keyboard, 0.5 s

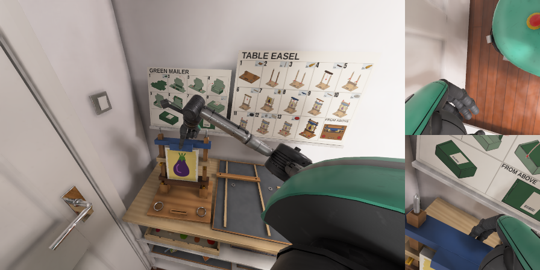R -83 352 495, -29 95 -12, 11 16 98, 57, tips 15 11 124, 23 83 126, 7 83 125, -10 42 56, -22 41 51. L -288 968 -307, 27 72 -65, 51 -67 -54, 25, tips 15 -27 124, 21 -67 126, 4 -66 125, -12 -68 122, -27 -70 109. Base. Head -36 31. Camera 1451, 1 53 85, 100 -1 0

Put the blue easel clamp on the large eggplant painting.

R> f2 z2 thumb -1 -21 3 index 1 11 0 middle 0 13 2
